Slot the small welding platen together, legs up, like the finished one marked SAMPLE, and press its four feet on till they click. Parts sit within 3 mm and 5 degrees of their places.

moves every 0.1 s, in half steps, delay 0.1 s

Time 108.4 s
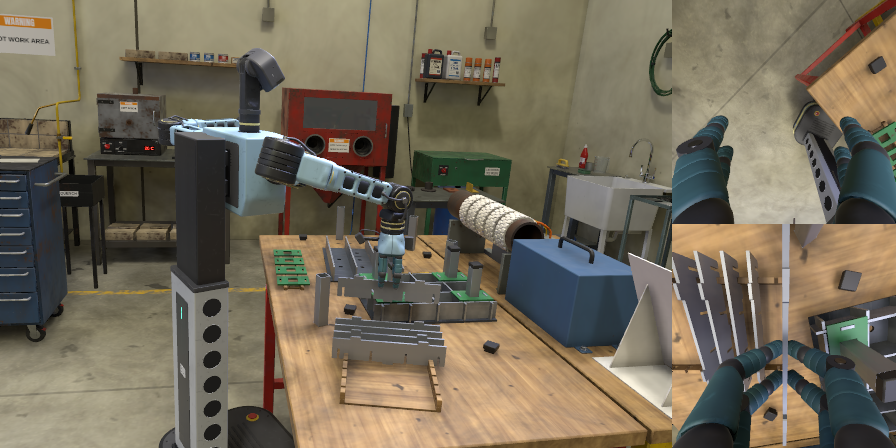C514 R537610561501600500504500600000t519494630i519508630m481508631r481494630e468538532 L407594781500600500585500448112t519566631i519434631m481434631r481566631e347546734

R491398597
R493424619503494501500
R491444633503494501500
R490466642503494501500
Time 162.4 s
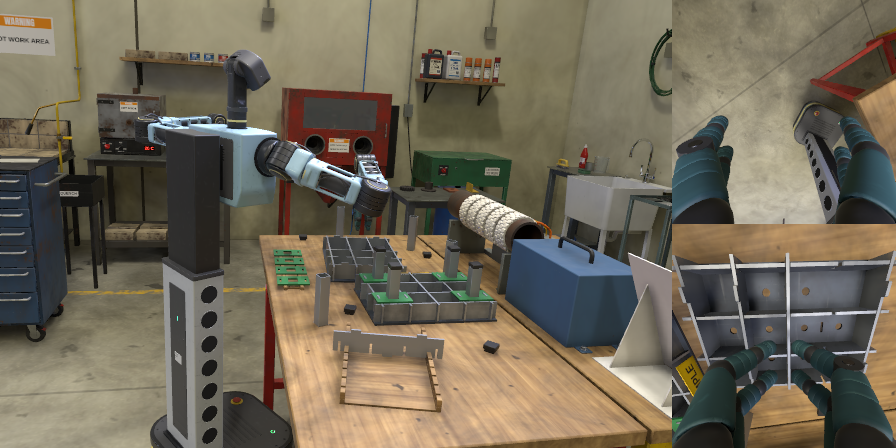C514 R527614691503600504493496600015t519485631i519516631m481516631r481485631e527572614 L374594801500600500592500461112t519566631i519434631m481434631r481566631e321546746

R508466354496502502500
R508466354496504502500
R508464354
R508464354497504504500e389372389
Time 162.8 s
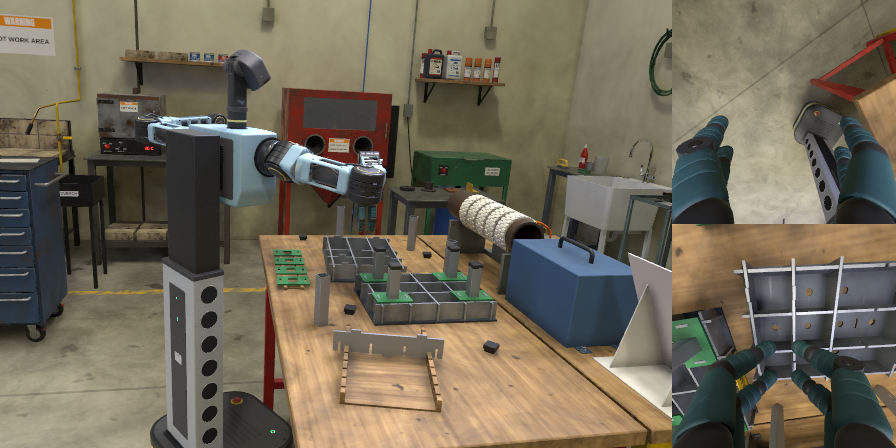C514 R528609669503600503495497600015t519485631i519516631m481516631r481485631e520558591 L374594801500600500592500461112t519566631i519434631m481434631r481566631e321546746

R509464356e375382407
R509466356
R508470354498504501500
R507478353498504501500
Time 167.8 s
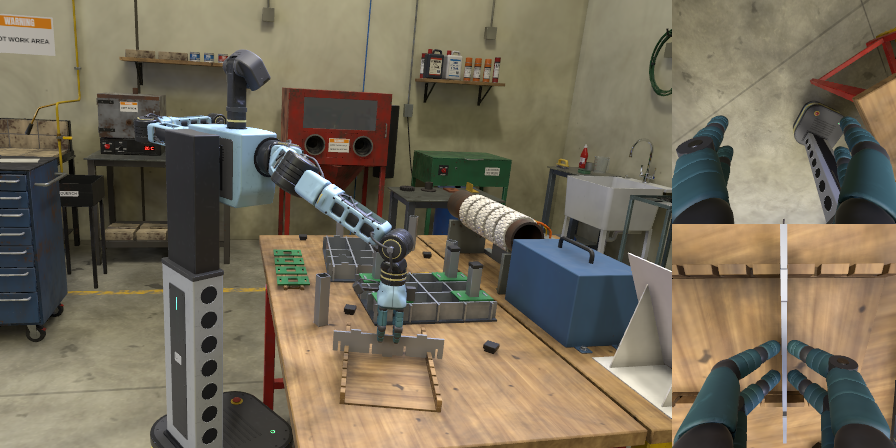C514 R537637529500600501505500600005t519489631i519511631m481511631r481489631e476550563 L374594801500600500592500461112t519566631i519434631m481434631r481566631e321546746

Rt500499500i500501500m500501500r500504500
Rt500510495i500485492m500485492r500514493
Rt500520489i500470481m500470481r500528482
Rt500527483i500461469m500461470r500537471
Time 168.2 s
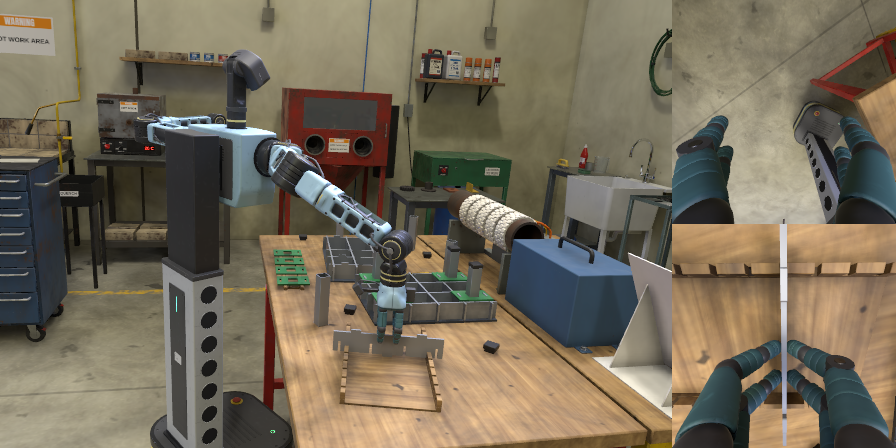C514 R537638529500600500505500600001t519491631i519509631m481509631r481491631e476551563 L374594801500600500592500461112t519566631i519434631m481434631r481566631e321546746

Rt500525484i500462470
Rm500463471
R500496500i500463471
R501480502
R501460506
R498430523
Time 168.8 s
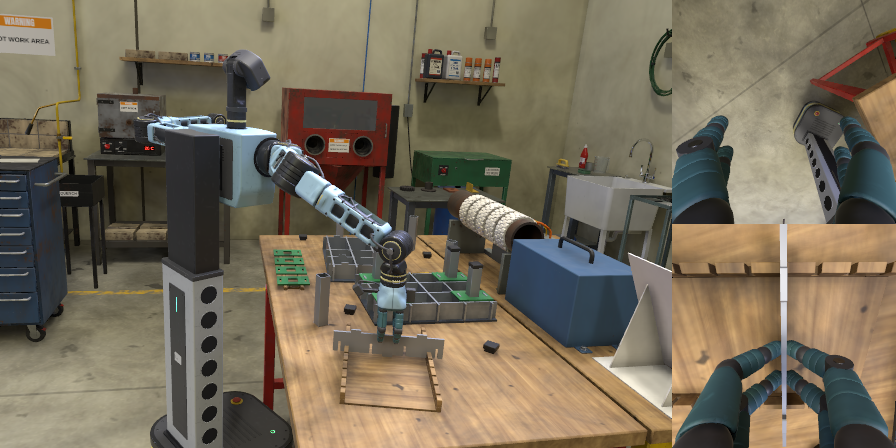C514 R537637529500600500505500600000t519493630i519507630m481507630r481493630e476550563 L374594800500600500592500461112t519566631i519434631m481434631r481566631e321546746

R495408545
R493392572500498500500
R491388593
R492390608
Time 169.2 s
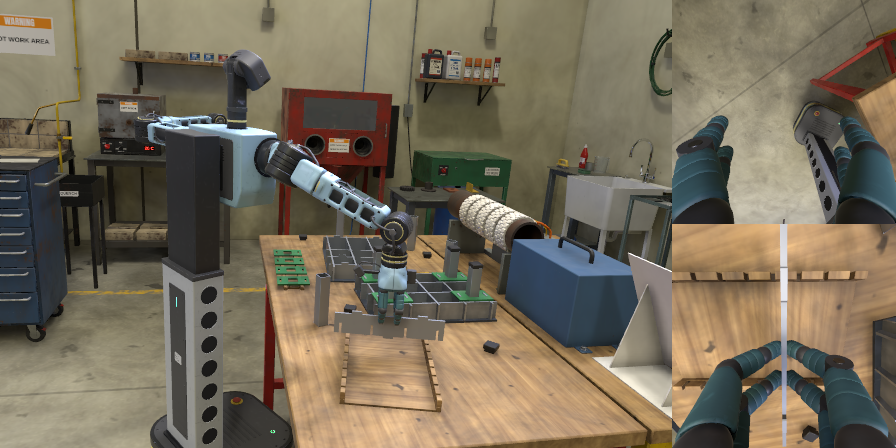C514 R537626534500600500505500600000t519493630i519507630m481507630r481493630e471543562 L374594800500600500592500461112t519566631i519434631m481434631r481566631e321546746

R494394616502498499500
R493398619
R493400619503496501500
R493408623
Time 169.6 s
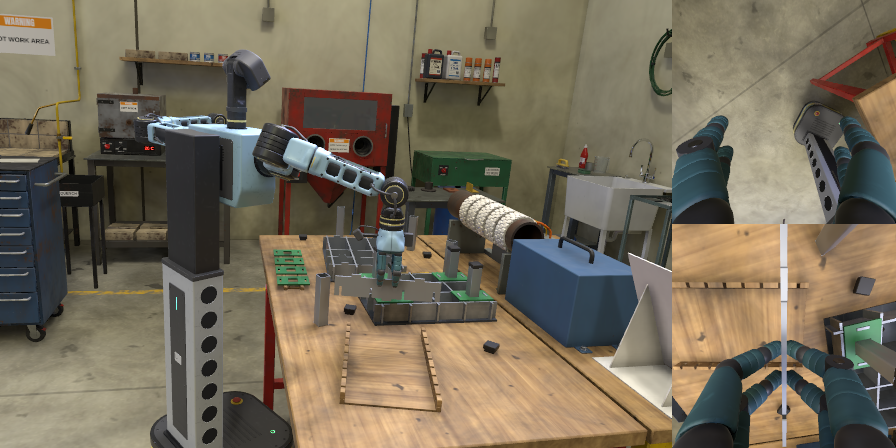C514 R536609552500600499504501600000t519493630i519507630m481507630r481493630e463533564 L374594800500600500592500461112t519566631i519434631m481434631r481566631e321546746

R492420630503496501500
R491436638503496501500
R490450645e504506498
R489468649503496501500e518536487
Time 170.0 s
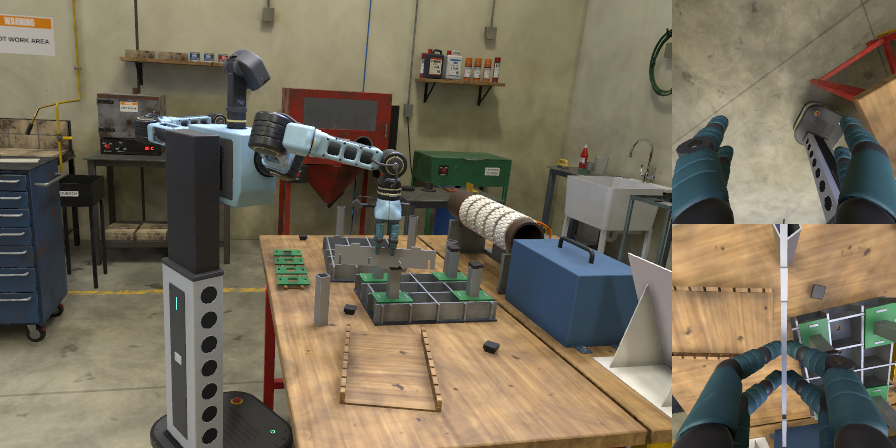C514 R535596572500600500502500600000t519493630i519507630m481507630r481493630e460527566 L374594801500600500592500461112t519566631i519434631m481434631r481566631e321546746

R490480651e534544484
R490490651503496501500
R491494653
R490496655503496501500
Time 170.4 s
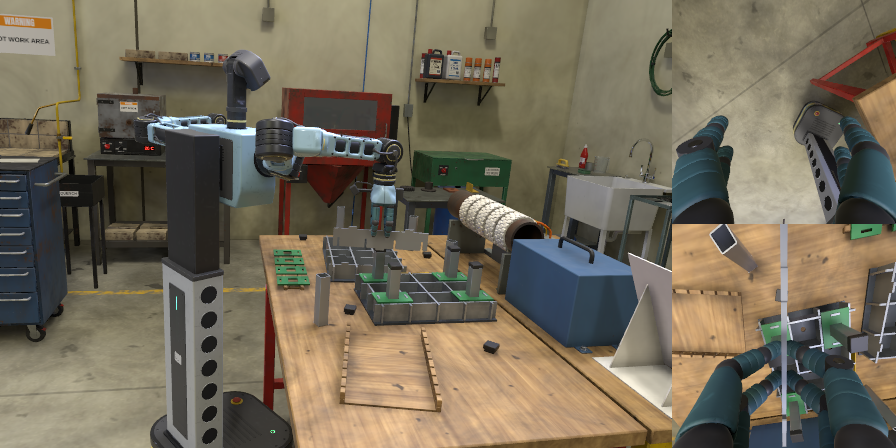C514 R533592596500600500500500600000t519493630i519507630m481507630r481493630e464531565 L374594801500600500592500461112t519566631i519434631m481434631r481566631e321546746

R490498655
R490498655504496500500
R489502654504496500500
R489510652
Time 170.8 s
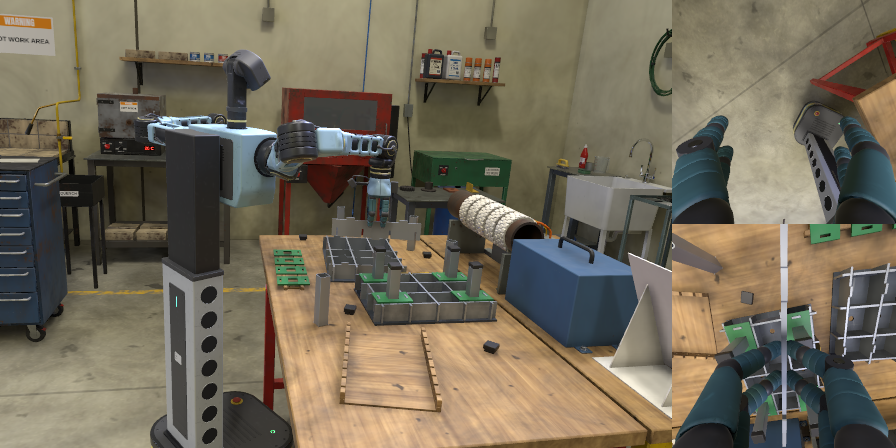C514 R532592620499600500498500600000t519493630i519507630m481507630r481493630e479532566 L374594801500600500592500461112t519566631i519434631m481434631r481566631e321546746

R489520652504496500500
R489528649
R489534649504496500500
R489538649
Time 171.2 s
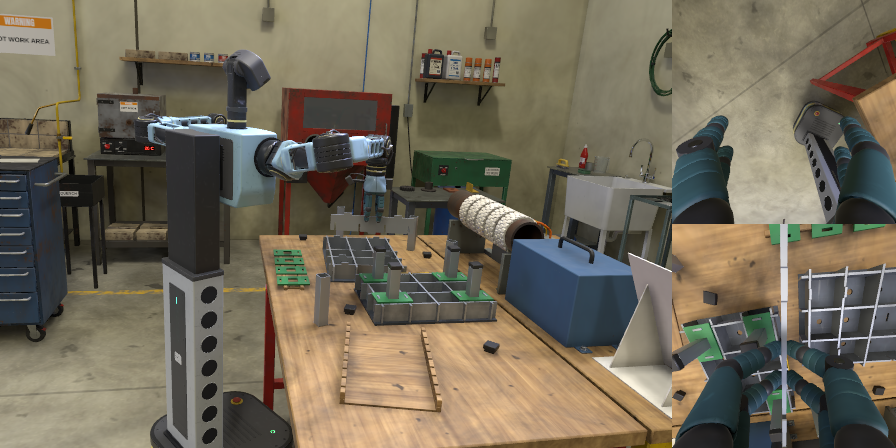C514 R531595644499600500496500600000t519493630i519507630m481507630r481493630e501539574 L374594801500600500592500461112t519566631i519434631m481434631r481566631e321546746

R488540650
R488540650504498498500e595618638
R487540648504496498500e574600644
R487540648
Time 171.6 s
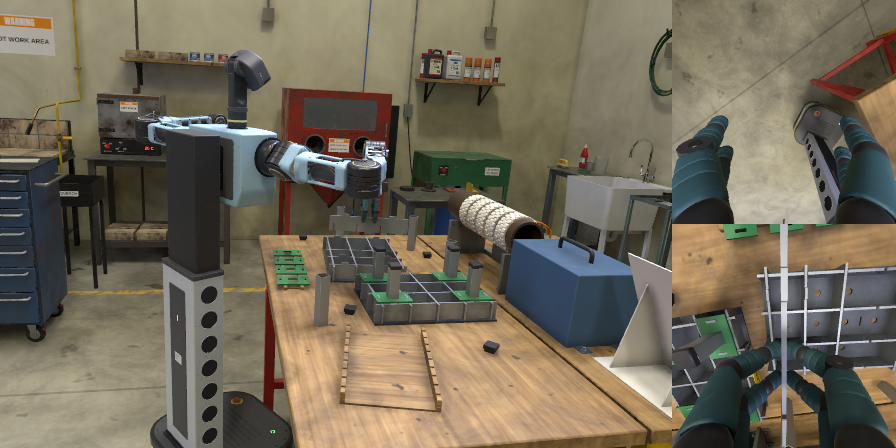C514 R530601668499600501495499600000t519493630i519507630m481507630r481493630e521558592 L374594801500600500592500461112t519566631i519434631m481434631r481566631e321546746

R486540646
R486540646502496499500
R488540646
R488540641504496498500
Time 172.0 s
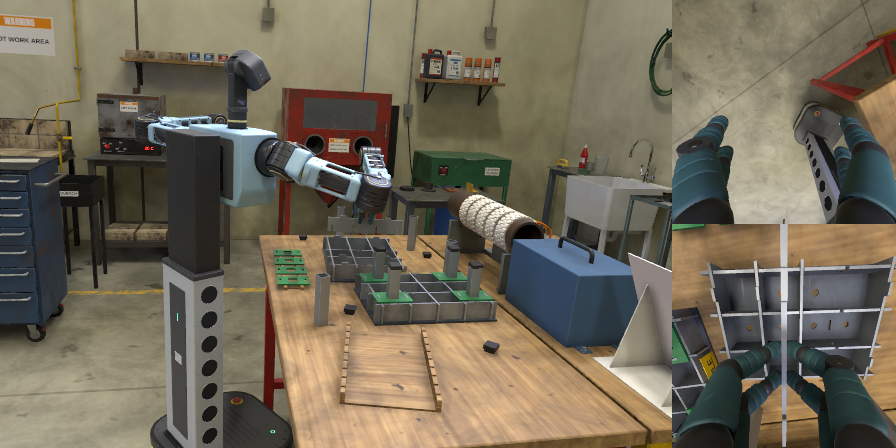C514 R528609691499600501493499600000t519493630i519507630m481507630r481493630e528570616 L374594801500600500592500461112t519566631i519434631m481434631r481566631e321546746

R489542630
R490546600
R493550568504498498500
R495548536t500524485i500463470r500536470
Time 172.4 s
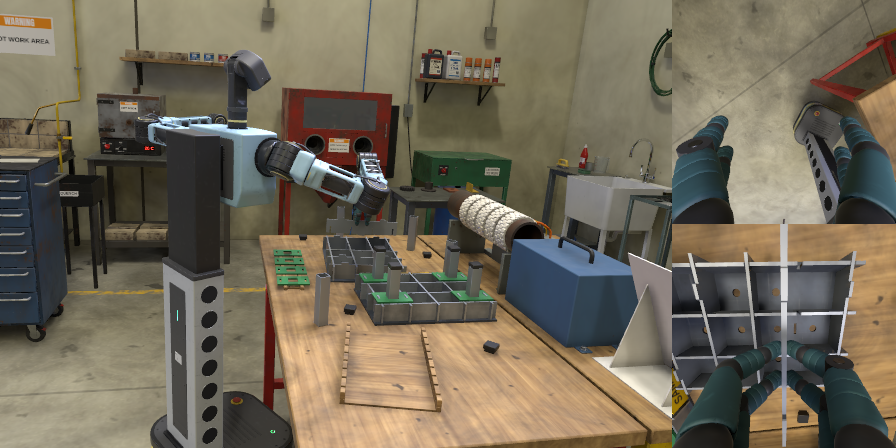C514 R527616713499600501491498600000t519493630i519507630m481507630r481493630e528576636 L374594801500600500592500461112t519566631i519434631m481434631r481566631e321546745

R499538516
R500524504
hold
hold
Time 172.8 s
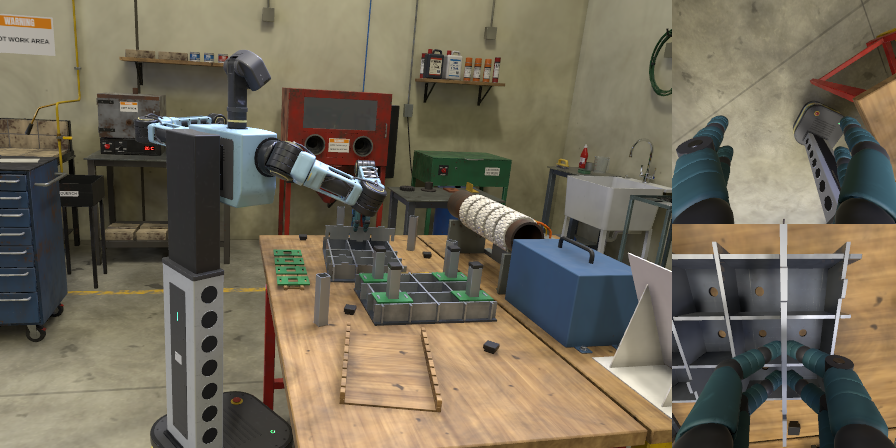C514 R526624718499600502491498600000t519493630i519507630m481507630r481493630e526579640 L374594801500600500592500461112t519566631i519434631m481434631r481566631e321546745

hold
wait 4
R499494494
hold
hold
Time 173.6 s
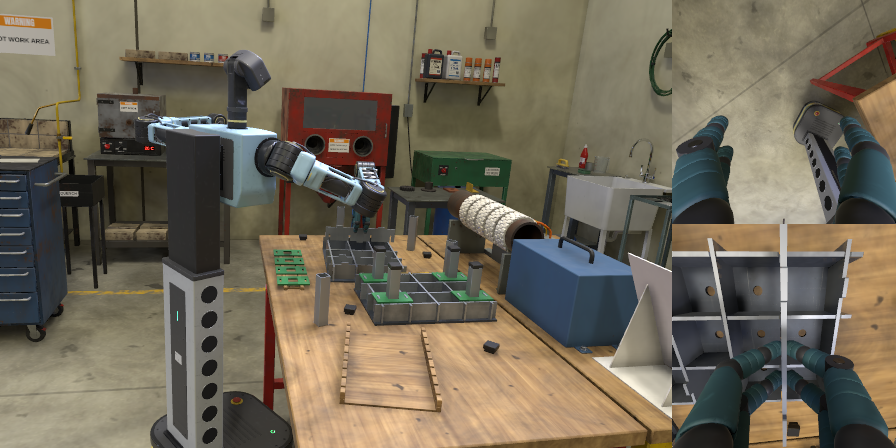C514 R526624718499600503491497600000t519493630i519507630m481507630r481493630e526579640 L374594801500600500592500461112t519566631i519434631m481434631r481566631e321546745

hold
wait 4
R499504498499500498500
R497512499
R497518499
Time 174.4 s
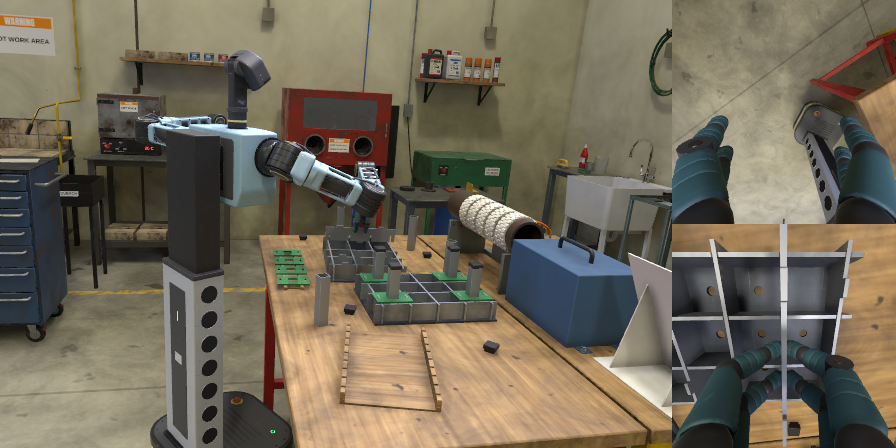C514 R526624717499600503491497600000t519493630i519507630m481507630r481493630e526579640 L374594801500600500592500461112t519566631i519434631m481434631r481566631e321546745

R498520496
R498522496
R500524496
R498526496
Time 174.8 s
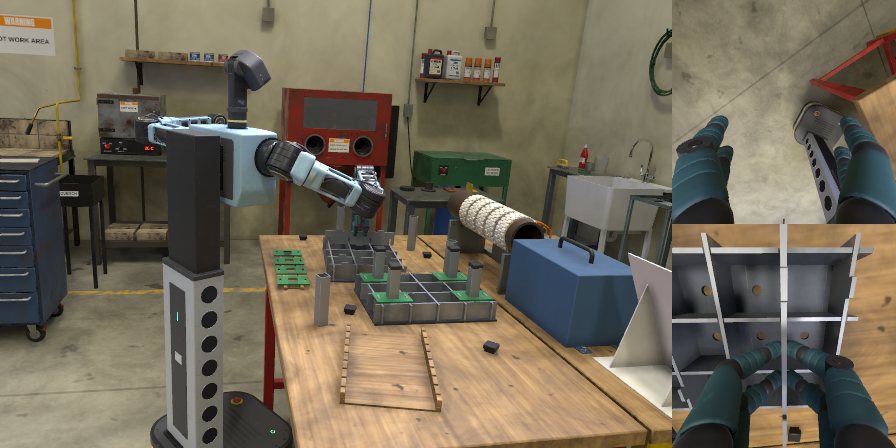C514 R526628718500600502491498600000t519493630i519507630m481507630r481493630e526580640 L374594801500600500592500461112t519566631i519434631m481434631r481566631e321546745

R498526496
R499526498
R501524497t500523486
R501526497
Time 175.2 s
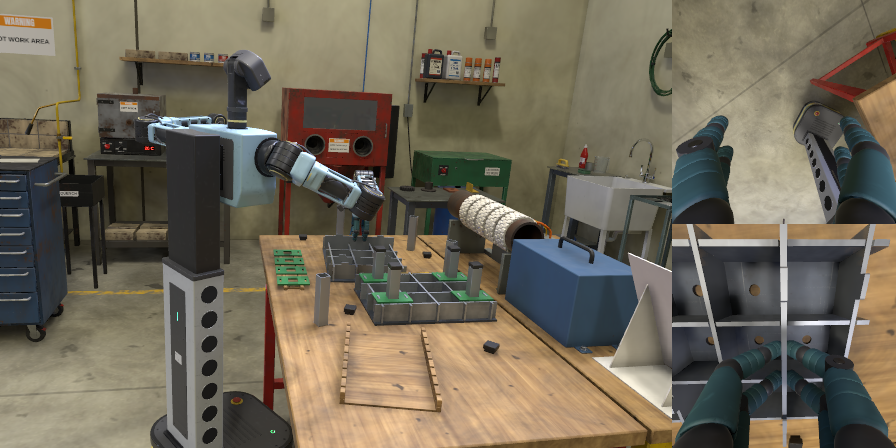C514 R526633718500600502491498600000t519493630i519507630m481507630r481493630e525582640 L374594801500600500592500461112t519566631i519434631m481434631r481566631e321546745

R500526496
R500524496
R501518497
R501512497
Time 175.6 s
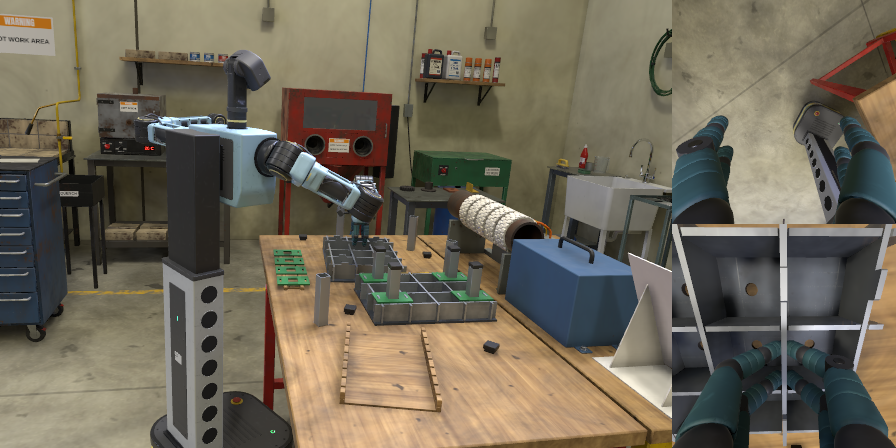C514 R526638717500600502491498600000t519493630i519507630m481507630r481493630e524583640 L374594801500600500592500461112t519566631i519434631m481434631r481566631e321546746

R501508497
hold
hold
hold
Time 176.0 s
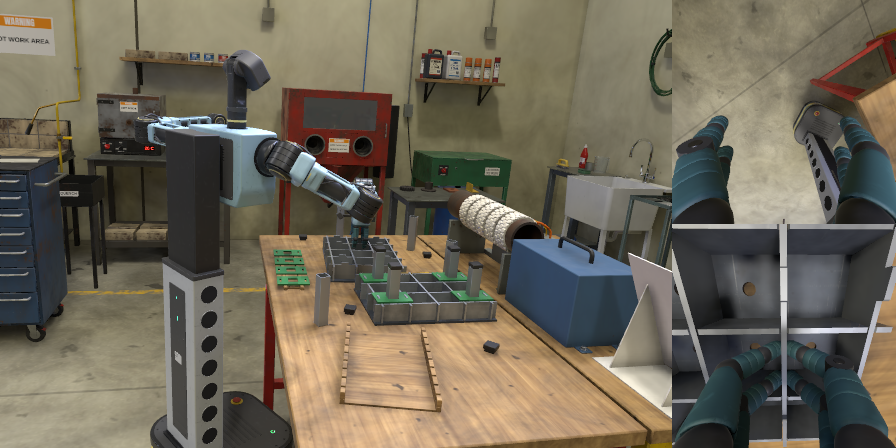C514 R526639718500600502491498600000t519493630i519507630m481507630r481493630e524584640 L373594801500600500592500461112t519566631i519434631m481434631r481566631e321546746

R501502497t500518490i500470479m500471480r500529479
R501500497t500506497i500489495m500489495r500511495
Rt500499500i500501500m500501500r500499500
R501496497
R501486497t500498500i500503500m500503500r500498500
R501470497t500500499i500500499m500500499r500500499
R498454496t500492500i500508500m500508500r500493500e511480499
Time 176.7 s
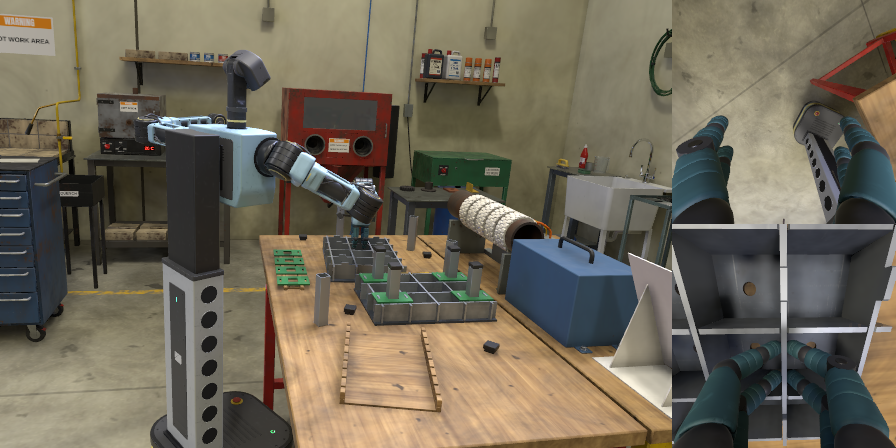C514 R526639718500600502491498600003t519490630i519510631m481510631r481490631e524584640 L374594801500600500592500461112t519566631i519434631m481434631r481566631e321546746

R496444497502502499500i500506500m500506500
R489446496500504500500t500488501i500512501m500512501r500488501
R485450496500510500500t500494501i500507501m500507501r500493501
R475462494500516500500t500492500i500509500m500509500r500491500
